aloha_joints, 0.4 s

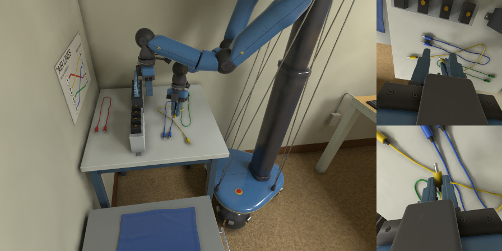R joints -29 14 76 8 -77 -32, 493 47 71, 13 23 -96, 87 -50 0, 14. L joints -12 34 75 0 -109 14, 616 100 238, 0 0 -100, 3 -100 0, 33. Torso joints 803. Base. Camera 612 997 745, -15 -77 -62, -99 17 3
[-0.213, 0.601, 1.315, 0.000, -1.911, 0.240, 0.35, -0.502, 0.237, 1.335, 0.144, -1.348, -0.563, 0.15, 0.803, 0.000, 0.000, 0.000]

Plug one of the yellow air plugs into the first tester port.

[-0.231, 0.498, 1.338, -0.046, -1.778, 0.604, 0.35, -0.376, 0.226, 1.325, 0.048, -1.293, -0.188, 0.00, 0.803, 0.000, 0.000, 0.000]
